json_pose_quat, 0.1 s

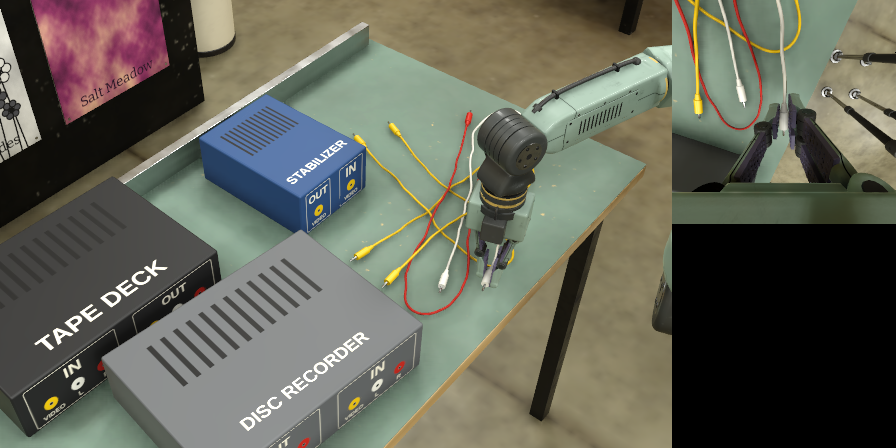R 514 -56 70, 1 0 -100, -100 -8 -1, 10. Base. Camera 322 845 1038, 32 -64 -70, -90 -44 -1
{"arm": {"position": [0.514, -0.056, 0.070], "rotation": [0.000, -0.733, 0.680, -0.004], "gripper": 0.010}, "base": [0.000, 0.000, 0.000]}

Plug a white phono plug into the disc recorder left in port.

{"arm": {"position": [0.514, -0.040, 0.091], "rotation": [0.002, -0.678, 0.735, 0.000], "gripper": 0.000}}
